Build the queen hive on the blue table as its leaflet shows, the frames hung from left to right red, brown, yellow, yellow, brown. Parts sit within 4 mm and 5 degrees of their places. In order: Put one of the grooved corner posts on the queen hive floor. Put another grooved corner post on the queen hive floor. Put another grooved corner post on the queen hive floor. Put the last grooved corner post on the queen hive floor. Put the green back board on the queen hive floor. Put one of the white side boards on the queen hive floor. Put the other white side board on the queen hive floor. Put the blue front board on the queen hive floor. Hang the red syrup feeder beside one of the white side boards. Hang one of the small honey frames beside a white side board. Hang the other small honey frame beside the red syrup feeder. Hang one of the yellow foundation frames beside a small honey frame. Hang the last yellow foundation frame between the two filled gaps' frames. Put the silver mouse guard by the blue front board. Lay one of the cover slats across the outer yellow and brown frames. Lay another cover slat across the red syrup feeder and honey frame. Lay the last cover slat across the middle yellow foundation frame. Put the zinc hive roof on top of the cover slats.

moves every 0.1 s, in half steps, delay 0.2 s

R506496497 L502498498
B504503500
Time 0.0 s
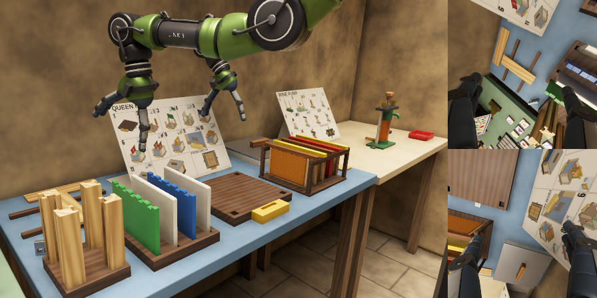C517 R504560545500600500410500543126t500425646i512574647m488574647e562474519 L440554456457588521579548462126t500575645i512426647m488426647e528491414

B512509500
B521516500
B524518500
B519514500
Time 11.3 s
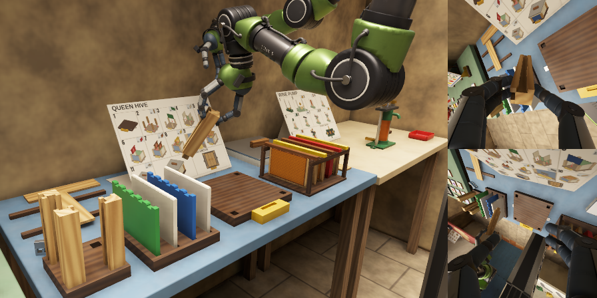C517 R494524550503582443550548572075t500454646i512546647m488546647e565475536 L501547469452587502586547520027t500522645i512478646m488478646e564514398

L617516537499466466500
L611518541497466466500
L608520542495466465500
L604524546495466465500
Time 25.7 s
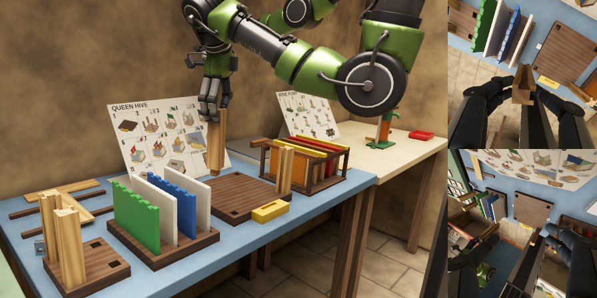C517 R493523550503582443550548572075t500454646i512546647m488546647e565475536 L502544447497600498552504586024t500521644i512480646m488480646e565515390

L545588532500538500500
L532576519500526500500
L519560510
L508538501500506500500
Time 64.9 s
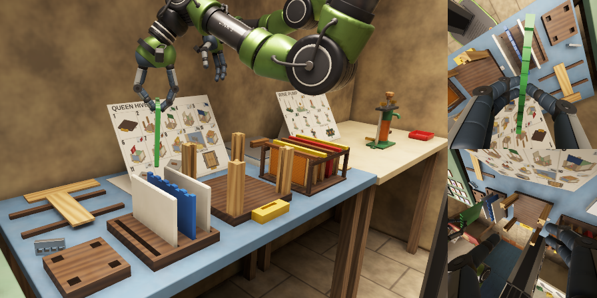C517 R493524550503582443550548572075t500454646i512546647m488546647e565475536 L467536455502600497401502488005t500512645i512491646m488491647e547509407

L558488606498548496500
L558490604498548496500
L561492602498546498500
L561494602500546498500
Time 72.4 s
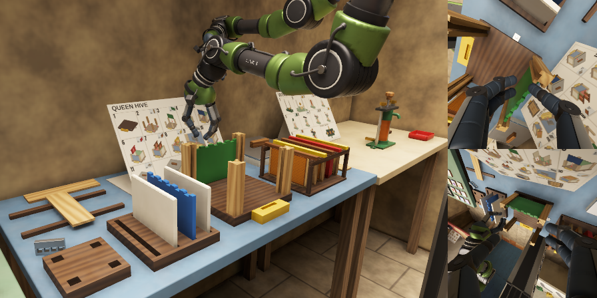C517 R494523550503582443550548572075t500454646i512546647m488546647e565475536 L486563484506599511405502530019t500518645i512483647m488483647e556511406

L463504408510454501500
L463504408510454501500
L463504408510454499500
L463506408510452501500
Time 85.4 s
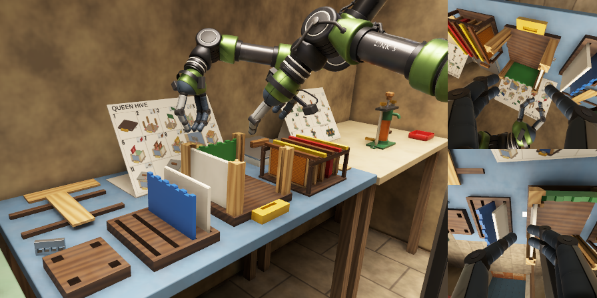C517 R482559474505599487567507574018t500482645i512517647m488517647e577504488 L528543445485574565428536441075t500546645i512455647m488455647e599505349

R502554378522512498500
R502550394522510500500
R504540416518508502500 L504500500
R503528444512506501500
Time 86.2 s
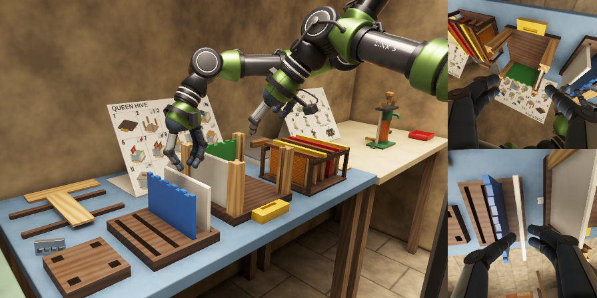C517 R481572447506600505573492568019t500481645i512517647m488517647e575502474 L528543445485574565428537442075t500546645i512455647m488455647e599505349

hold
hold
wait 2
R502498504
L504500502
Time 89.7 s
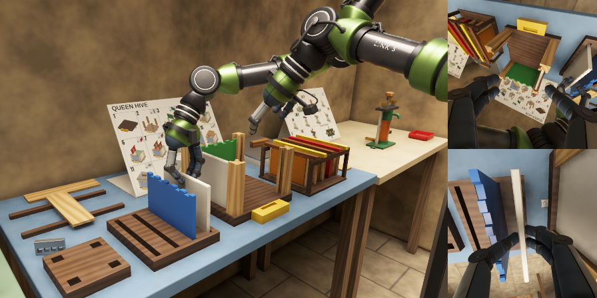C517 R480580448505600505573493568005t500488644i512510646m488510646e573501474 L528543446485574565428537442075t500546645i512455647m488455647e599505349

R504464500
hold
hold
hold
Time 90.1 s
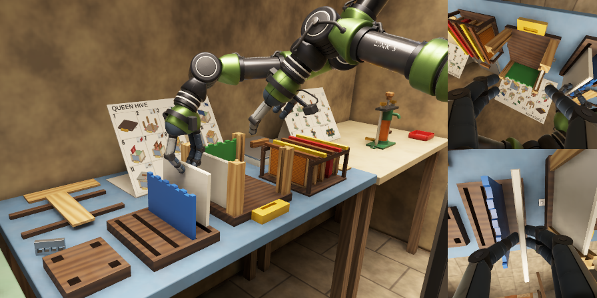C517 R481574448505600505573493568005t500488644i512510646m488510646e574502474 L529543446485574565428537442075t500546645i512455647m488455647e599505349

R507476507
R515452513
R528422525
R539400534500500498500
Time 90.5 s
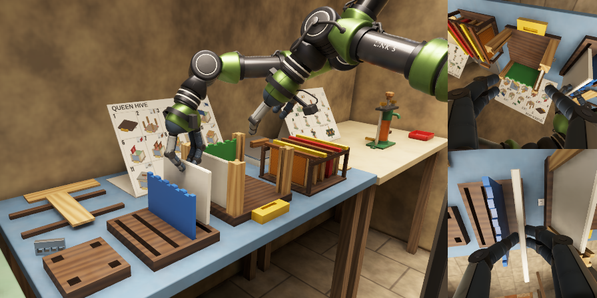C517 R481571449505600505573493568005t500488644i512510646m488510646e576503475 L528543446485574565428537442075t500546645i512455647m488455647e599505349

R546386543
R550378547
R553378553
R557382558
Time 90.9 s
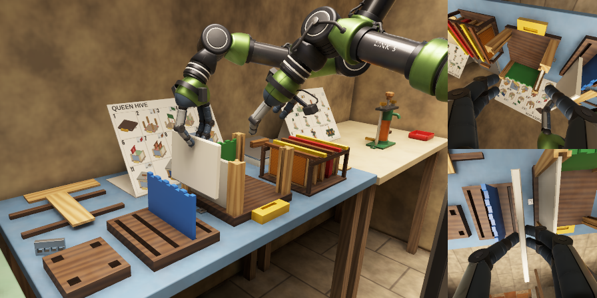C517 R488553455505600505573493568005t500488644i512510646m488510646e582507478 L529543446485574565428537442075t500546645i512455647m488455647e599505349

R562390566500502498500
R569400575
R576414584502502498500
R584430592
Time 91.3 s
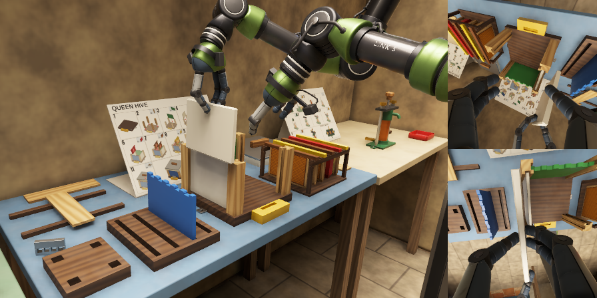C517 R497535465505600505573493568005t500488644i512510646m488510646e588509481 L528543446485574565428537442075t500546645i512455647m488455647e599505349

R589444597504500498500
R593456601504500496500
R595470603507498495500
R594484605
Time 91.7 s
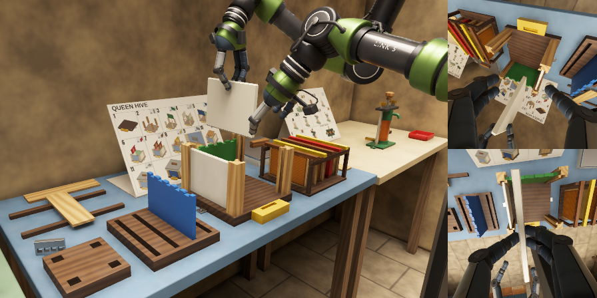C517 R511525481505600506574492567005t500488644i512510646m488510646e595512485 L529543446485574565428537442075t500546645i512455647m488455647e599505349

R591508605506498499500
R587532601506498501500
R576556590508498505500
R563568572505500509500
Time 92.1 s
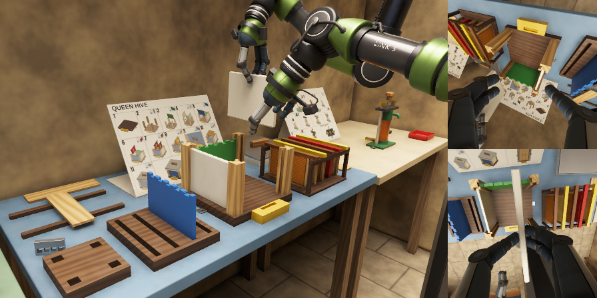C517 R526525498506599509573489568005t500488644i512510646m488510646e606514488 L529543446485574565428537442075t500546645i512455647m488455647e599505349

R544568548505500507500
R526558527504500504500
R511536511
R504518504
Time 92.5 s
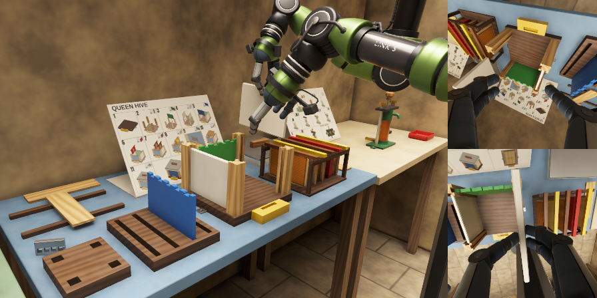C517 R535536508503599511573490568005t500488644i512510646m488510646e619516485 L529543446485574565428536442075t500546645i512455647m488455647e598505349

hold
R502500500i500488495m500488495
hold
hold
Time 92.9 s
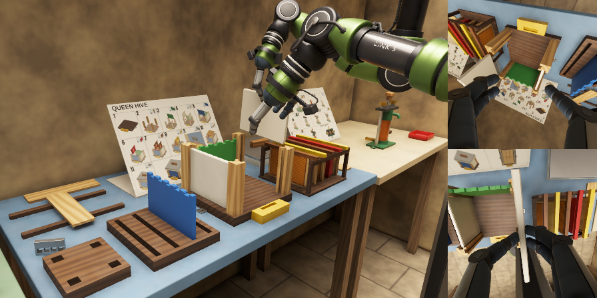C517 R535538509502599512573490568005t500488644i512510646m488510646e620516485 L528543446485574565428537442075t500546645i512455647m488455647e598505349

R502500498
R502502496
R502508496
R502514496500502502500
R504518496
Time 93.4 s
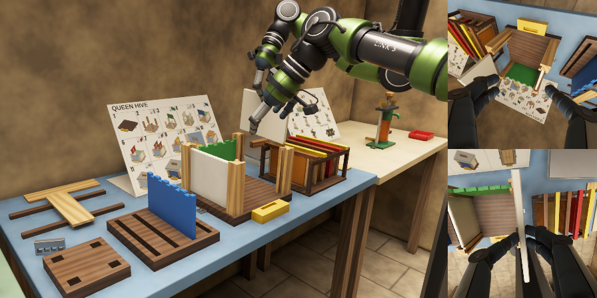C517 R535539508502599512573490568005t500488644i512510646m488510646e620516485 L529543446485574565428536442075t500546645i512455647m488455647e598505349

R507518495
R507522495
R506526497
R504522498
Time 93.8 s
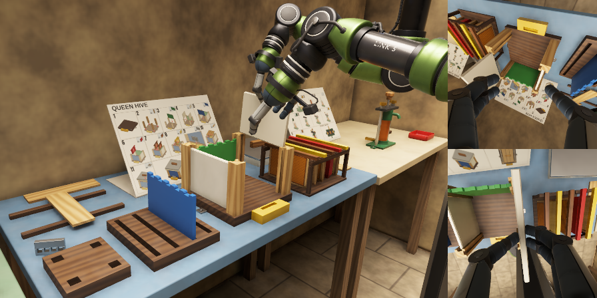C517 R535542508502599512574491567005t500488644i512510646m488510646e623516484 L529543446485574565428536442075t500546645i512455647m488455647e598505349

hold
hold
hold
hold
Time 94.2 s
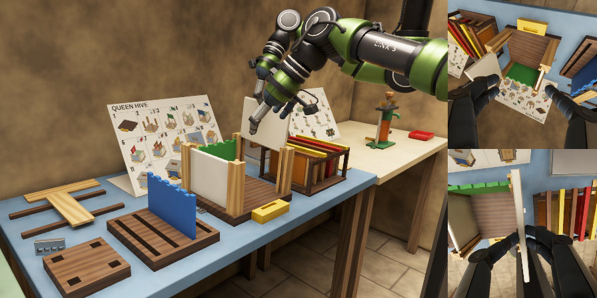C517 R536545508502599512573491567005t500488644i512510646m488510646e624516483 L529543446485574565428536442075t500546645i512455647m488455647e598505349

hold
R495518506496500496500
R489542511493500491500t500513495
R487574513491500491500
R491598509493500493500
R498614504
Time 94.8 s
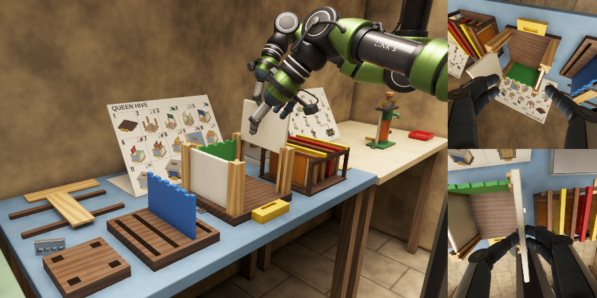C517 R535549509505599509573490567005t500488644i512510646m488510646e621516484 L529543446485574565428536442075t500546645i512455647m488455647e598505349

R502614500
R504596500
R504574500
R502552500
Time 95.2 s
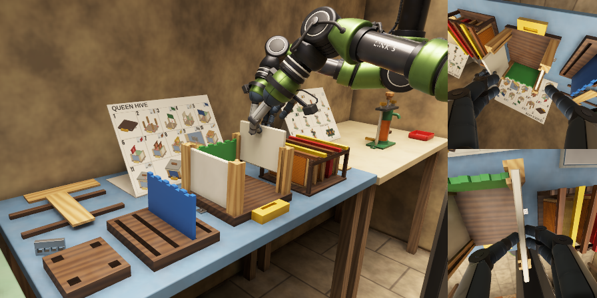C517 R534568509507600507573490568005t500488645i512510646m488510646e622516484 L529543446485574565428536442075t500546645i512455647m488455647e598505349

R502538498
hold
R502510498
hold
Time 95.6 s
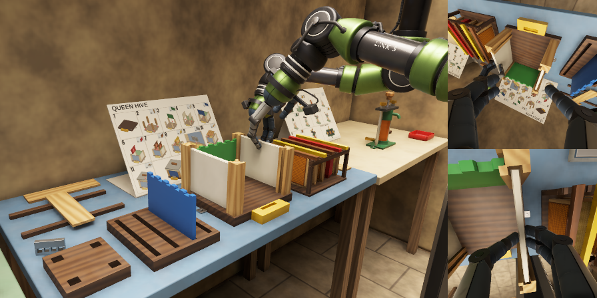C517 R534577509507600507573490568005t500488645i512510646m488510646e622516484 L529543446485574565428536442075t500546645i512455647m488455647e598505349

R502502500
hold
hold
Rt500507497i500494497m500494497
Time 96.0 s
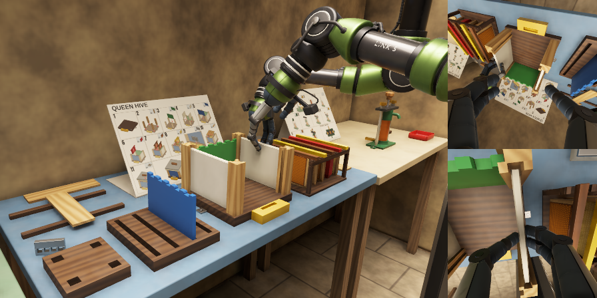C517 R534577509507600507573490568005t500488645i512510646m488510646e622516484 L529543446485574565428536442075t500546645i512455647m488455647e598505349

Rt500499500i500499500m500499500
Rt500498500i500501500m500501500
Rt500497500i500503500m500503500
Rt500497500i500504500m500504500
Rt500497500i500504500m500504500
Ri500504500m500504500
Rt500498500i500503500m500503500
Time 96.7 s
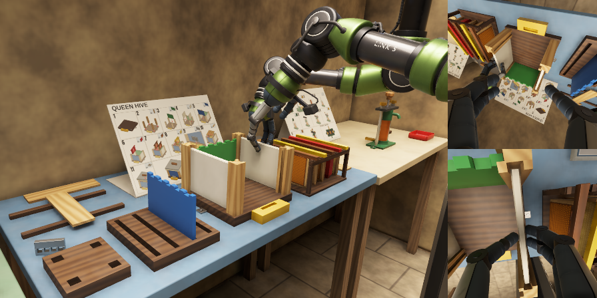C517 R534578510507600507573490568012t500485645i512513646m488513646e622516484 L529543446485574565428536442075t500546645i512455647m488455647e598506349

hold
hold
R500488500i500501500m500501500 L492504499498500500500t500491500i500508500m500508500
R500468500 L474514498492500499500t500488500i500512500m500512500
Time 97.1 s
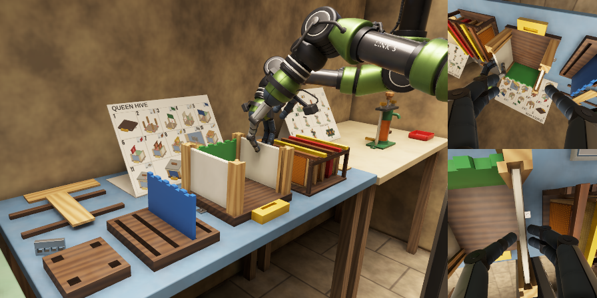C517 R534578509507600507573490568018t500482645i512517646m488517646e622516484 L529543446485574565428536442075t500546645i512455647m488455647e598505349

R498442498t500491500i500509500m500509500 L448528497482502496500t500488500i500512500
R496420498496498500500t500482500i500517500m500517500 L422542497474502494500t500488500i500512500m500512500
R481404490490498501500t500475500i500524500m500524500 L400554497467502491500t500488500i500512500m500512500
R460398482480496504500t500478500i500522500m500522500 L388560493463502488500t500488500i500512500m500513500
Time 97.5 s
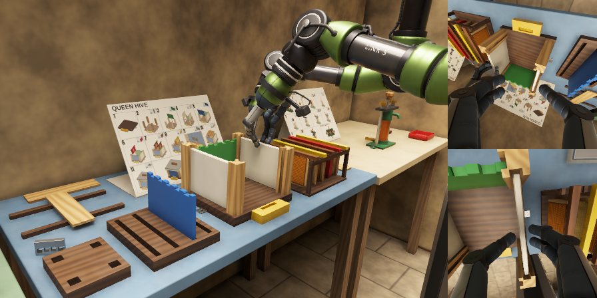C517 R534570509506600507573491568032t500475645i512524647m488524647e622516484 L522547445487579559428533439050t500533645i512467647m488466647e597509358

R442400472471494505500 L380560491461504488500t500489500i500512500m500513500
R435404470467492505500t500494500 L379558488461504488500t500496499i500503499m500504499
R441416470469494505500 L377558488461504488500t500498500i500503500m500503500
R454432476478494504500 L379558487459504488500t500497499i500503499m500503499
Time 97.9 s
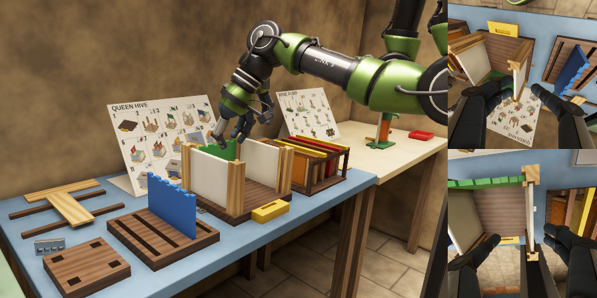C517 R525554505504600493571502571074t500454645i512544647m488544647e613515488 L502558444494591541428525435024t500521645i512479647m488480647e583515377

R472454481484496502500 L383556487461504488500t500490497i500508498m500508498
L389554485461506488500t500499500i500501500m500501500
R496490496 L405546487465504491500t500495499i500504499m500505499
L427538489471504491500t500504502i500498501m500498501
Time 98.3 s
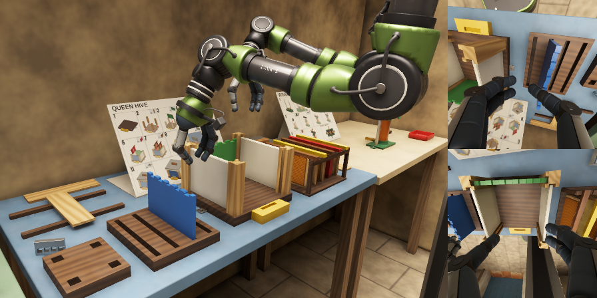C517 R519544502503598482569511572075t500454645i512545647m488545647e606514491 L482568442502598520428515432014t500515644i512484645m488484646e564515392

L455524492480502494500i500499501
L476512496i500499501m500498501
hold
hold
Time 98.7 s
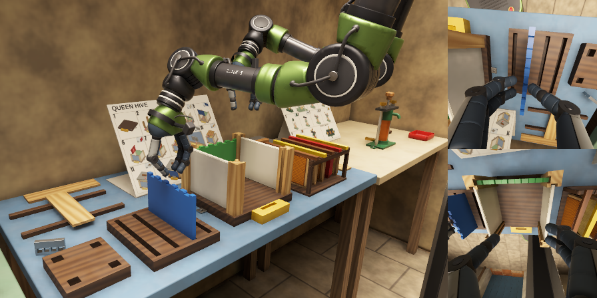C517 R518544502503598482569511572075t500454645i512545647m488545647e606514491 L472573440507600506427509432019t500518645i512482646m488483646e553512399

hold
hold
hold
hold
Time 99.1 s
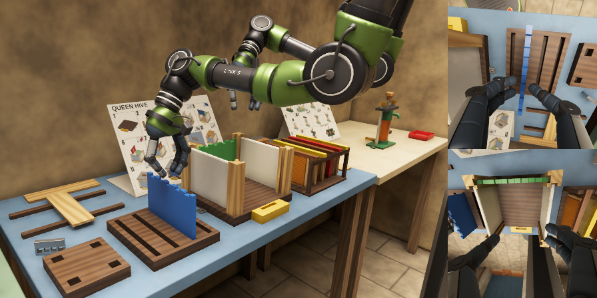C517 R519544502502598482569511572075t500454645i512545647m488545647e606514491 L472574440506600506427509432019t500519645i512483646m488483647e552512400

R500500498
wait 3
L502520498
L502540498498500502500
L502556498
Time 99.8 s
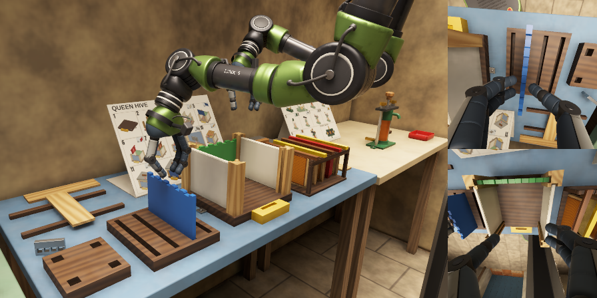C517 R518544502502598482569511572075t500454645i512545647m488545647e606514491 L472574440506600506427509432019t500519645i512483646m488483647e552512400

L502552498
L502536498500502502500
L502518498
R502498498
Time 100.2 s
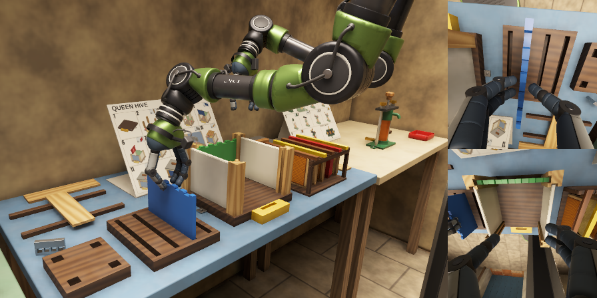C517 R518544502502598482569511572075t500454645i512545647m488545647e606514491 L472583440506600505427508432019t500519645i512483646m488483647e552512400

Lt500496500i500504500m500504500
Lt500495500i500505500m500505500
Lt500495500m500505500
Lt500495500i500505500m500505500
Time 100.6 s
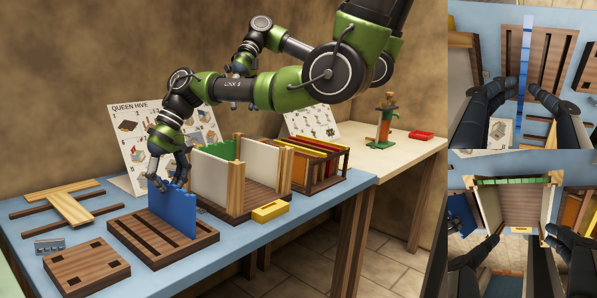C517 R518544502502598482569511572075t500454645i512545647m488545647e606514491 L472584440505600505427507433014t500516646i512485647m488485647e552512400

Lt500495500i500505500m500505500
Lt500495500i500505500m500505500
Lt500497499i500502499m500503499
Lt500491496i500507497m500507497
Lt500485492i500511494m500511494
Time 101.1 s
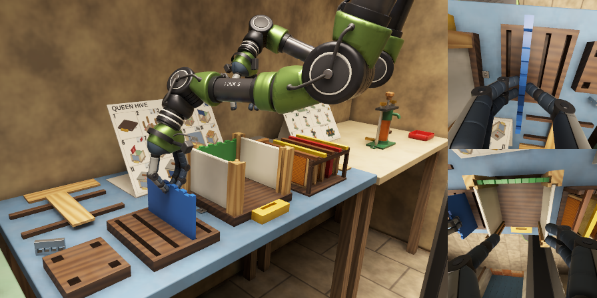C517 R518544502502598482569511572075t500454645i512545647m488545647e606514491 L472583440505600505427507433007t500512646i512489647m488489647e552512400

Lt500484492i500512495m500512494
L500496500t500484492i500513494m500513494
L502480500i500513495
L502462500t500485493
L502450498
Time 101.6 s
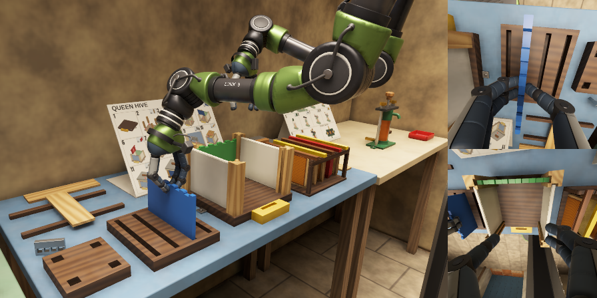C517 R518544502502598482569511572075t500454645i512545647m488545647e606514491 L472584440505600505427507433005t500511645i512489646m488489647e552512400

L502450498
L502464498
hold
hold
